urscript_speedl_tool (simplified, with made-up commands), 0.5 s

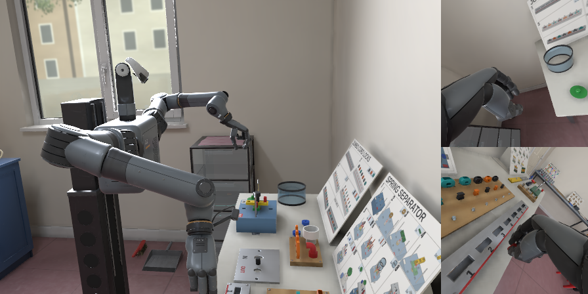R -50 509 728, 1 100 0, 0 0 -100, 2, tips 17 39 123, 25 58 124, 6 56 124, -13 41 58. L 76 360 1621, 0 100 1, -98 0 -22, 21, tips 17 -28 123, 25 -66 125, 6 -66 125, -13 -40 67. Base. Camera 573, -1 22 98, 100 5 0

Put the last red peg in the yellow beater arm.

right: speedl(in_tool([0.048, -0.189, -0.123, -0.03, 0.00, 0.12]), a=5)
right: rq_move(255)
right: set_thumb([0.001, 0.008, -0.004])
right: set_index([0.000, -0.003, -0.001])
right: set_middle([0.000, -0.004, -0.003])
right: set_ring([0.000, 0.002, -0.002])
left: speedl(in_tool([0.000, 0.000, 0.000, 0.00, 0.00, 0.00]), a=5)
left: rq_move(198)
left: set_thumb([0.000, 0.000, 0.000])
left: set_index([0.000, 0.000, 0.000])
left: set_middle([0.000, 0.000, 0.000])
left: set_ring([0.000, 0.000, 0.000])
set_base([0.000, 0.000, 0.000])
